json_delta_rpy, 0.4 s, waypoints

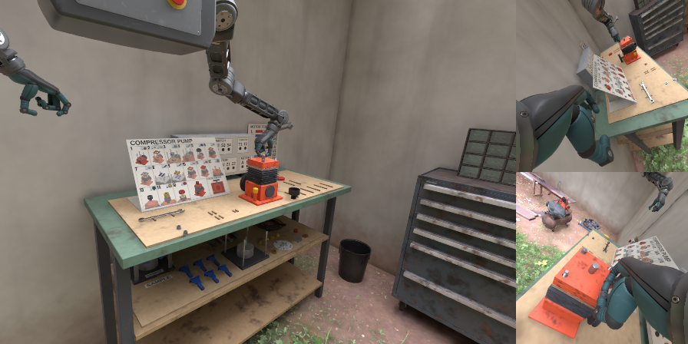R 197 -633 198, -1 0 -100, 3 100 0, 4, tips 19 34 106, 18 60 108, 6 45 63, -10 43 55. L 341 160 361, -1 0 -100, -26 97 0, 30, tips 15 -16 107, 16 -78 108, 6 -44 74, -10 -40 66. Base. Camera -677 209 425, 71 -66 -24, -67 -74 6

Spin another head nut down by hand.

{"right": {"position": {"x": 0.8, "y": 0.7, "z": -0.1}, "rotation": {"roll": 0.0, "pitch": 0.0, "yaw": 18.5}, "grip": 0.08, "thumb": {"thumb_x": -0.1, "thumb_y": -2.2, "thumb_z": -0.1}, "index": {"index_x": -0.4, "index_y": 1.9, "index_z": -0.1}, "middle": {"middle_x": 0.0, "middle_y": -0.4, "middle_z": 0.0}, "ring": {"ring_x": 0.0, "ring_y": 0.0, "ring_z": -1.0}}, "left": {"position": {"x": 0.3, "y": 0.1, "z": 0.2}, "thumb": {"thumb_x": -0.3, "thumb_y": 0.1, "thumb_z": 0.0}, "index": {"index_x": 0.1, "index_y": 0.5, "index_z": -0.1}, "middle": {"middle_x": 0.0, "middle_y": -0.2, "middle_z": -0.1}, "ring": {"ring_x": 0.0, "ring_y": -0.4, "ring_z": -0.5}}, "base": {"forward": 0.0, "left": -0.1, "turn_left": 0.0}}
